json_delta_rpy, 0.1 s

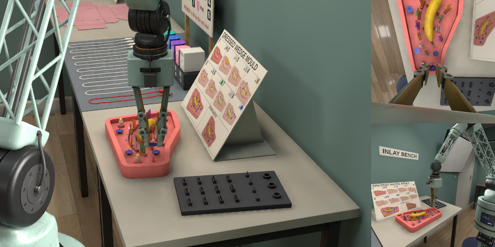R 529 -385 901, -1 0 -100, -26 -97 1, 21. Base. Camera -959 -50 1653, 87 -25 -42, -28 -96 0

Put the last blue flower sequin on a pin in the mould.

{"arm": {"position": {"x": 0.0, "y": -0.6, "z": -0.7}, "grip": 0.10}}
